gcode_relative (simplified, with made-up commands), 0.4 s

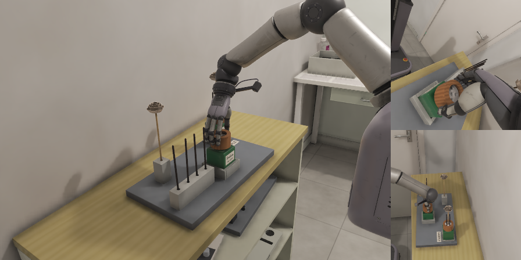R 504 -131 136, 0 0 -100, -21 98 0, 64, tips 13 1 105, 18 78 106, 3 78 106, -11 78 102. Base. Camera 40 543 548, 58 -69 -43, -78 -62 -5

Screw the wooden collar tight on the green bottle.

G91 G1 X1.3 Y-2.4 Z1.2 A0.5 B-0.2 C20.2 S64.0
